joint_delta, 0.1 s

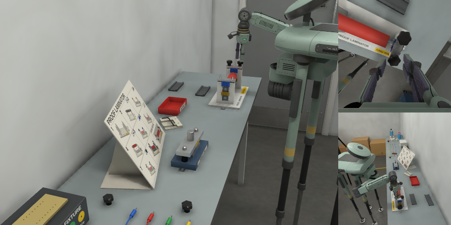R joints 91 111 -60 105 116 -108 161, 582 -225 205, 6 -4 -100, 68 -73 7, 43. Torso joints 563. Base. Camera -362 1529 735, 59 -69 -41, -77 -64 -3

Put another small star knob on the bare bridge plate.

R546489564587452535472500 B500500500
